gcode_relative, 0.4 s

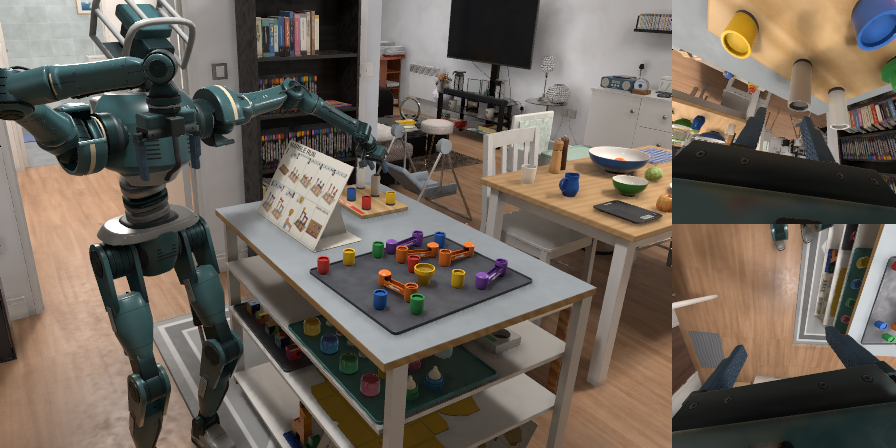R 442 -187 431, 0 0 -100, 0 100 0, 110. L 133 887 145, -10 62 -78, -99 -14 1, 49. Base. Camera 1491 -793 779, -64 67 -38, 73 69 1

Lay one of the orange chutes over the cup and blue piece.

T2 G91 G1 X88.5 Y-66.3 Z-3.5 A-4.6 B1.0 C-5.8 S48.9
